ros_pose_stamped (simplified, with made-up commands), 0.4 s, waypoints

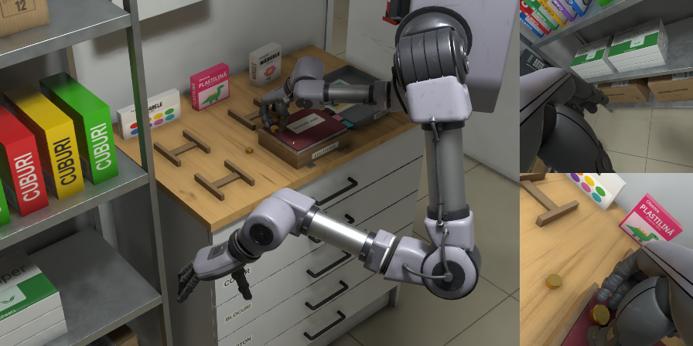R 423 -404 76, -1 0 -100, 86 -51 -1, 28, tips 15 25 124, 22 69 125, 5 69 125, -11 40 65, -27 38 59. L 381 348 179, 0 0 -100, -100 0 0, 96, tips 15 12 123, 26 -105 124, 5 -106 125, -16 -106 122, -40 -102 103. Base. Camera 66 1365 1239, 18 -79 -59, -98 -22 0
right_pose: {position: {x: 0.4227, y: -0.4040, z: 0.0756}, orientation: {x: -0.868, y: -0.496, z: 0.006, w: 0.002}}
right_gripper: {position: 0.0283}
right_thumb: {thumb_x: 0.0150, thumb_y: 0.0254, thumb_z: 0.1240}
right_index: {index_x: 0.0224, index_y: 0.0688, index_z: 0.1254}
right_middle: {middle_x: 0.0050, middle_y: 0.0686, middle_z: 0.1249}
right_ring: {ring_x: -0.0113, ring_y: 0.0404, ring_z: 0.0653}
right_little: {little_x: -0.0271, little_y: 0.0377, little_z: 0.0588}
left_pose: {position: {x: 0.3811, y: 0.3478, z: 0.1791}, orientation: {x: 0.707, y: -0.707, z: 0.000, w: 0.001}}
left_gripper: {position: 0.0960}
left_thumb: {thumb_x: 0.0150, thumb_y: 0.0120, thumb_z: 0.1231}
left_index: {index_x: 0.0259, index_y: -0.1054, index_z: 0.1244}
left_middle: {middle_x: 0.0050, middle_y: -0.1062, middle_z: 0.1253}
left_ring: {ring_x: -0.0161, ring_y: -0.1063, ring_z: 0.1217}
left_little: {little_x: -0.0397, little_y: -0.1020, little_z: 0.1032}
base: {forward: 0.0000, left: 0.0000, turn_left: 0.000}

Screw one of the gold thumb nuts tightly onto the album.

right_pose: {position: {x: 0.4226, y: -0.4047, z: 0.0768}, orientation: {x: -0.565, y: -0.825, z: 0.003, w: 0.002}}
right_gripper: {position: 0.0281}
right_thumb: {thumb_x: 0.0152, thumb_y: 0.0252, thumb_z: 0.1240}
right_index: {index_x: 0.0222, index_y: 0.0682, index_z: 0.1253}
right_middle: {middle_x: 0.0050, middle_y: 0.0686, middle_z: 0.1248}
right_ring: {ring_x: -0.0116, ring_y: 0.0406, ring_z: 0.0656}
right_little: {little_x: -0.0271, little_y: 0.0377, little_z: 0.0590}
left_pose: {position: {x: 0.3812, y: 0.3475, z: 0.1790}, orientation: {x: 0.707, y: -0.707, z: 0.000, w: 0.000}}
